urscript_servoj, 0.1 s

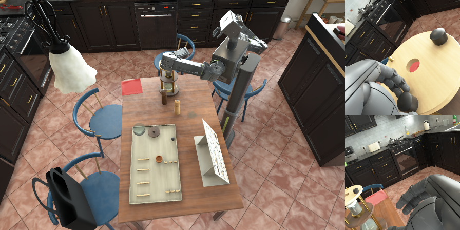R joints -49 43 67 130 120 -67 22, 301 -343 448, 8 86 -50, 100 -9 0, 27, tips 13 20 105, 18 59 106, 3 59 106, -11 60 102, -23 61 92. L joints 111 34 -121 128 55 -75 112, 459 101 346, 0 0 -100, -99 -16 0, 30, tips 13 -18 104, 20 -60 105, 5 -61 105, -8 -34 56, -18 -33 50. Torso joints 862. Base. Camera -268 1220 1516, 32 -49 -81, -84 -55 0
servoj([-0.8515, 0.7489, 1.1729, 2.2658, 2.0949, -1.1721, 0.3843]) # right
rq_move(169) # right
set_thumb([0.013, 0.020, 0.105]) # right
set_index([0.018, 0.059, 0.106]) # right
set_middle([0.003, 0.059, 0.106]) # right
set_ring([-0.011, 0.060, 0.102]) # right
set_little([-0.023, 0.061, 0.092]) # right
servoj([1.9359, 0.5975, -2.1040, 2.2401, 0.9562, -1.3119, 1.9479]) # left
rq_move(161) # left
set_thumb([0.013, -0.018, 0.104]) # left
set_index([0.020, -0.060, 0.105]) # left
set_middle([0.005, -0.061, 0.105]) # left
set_ring([-0.008, -0.034, 0.056]) # left
set_little([-0.018, -0.033, 0.050]) # left
set_torso([0.862])
set_base([0.000, 0.000, 0.0000])

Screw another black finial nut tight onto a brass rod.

set_ring([-0.011, 0.059, 0.102]) # right
servoj([1.9388, 0.6075, -2.1075, 2.2432, 0.9478, -1.2913, 1.9189]) # left
rq_move(160) # left
set_ring([-0.008, -0.034, 0.055]) # left
set_base([0.000, 0.000, 0.0001])
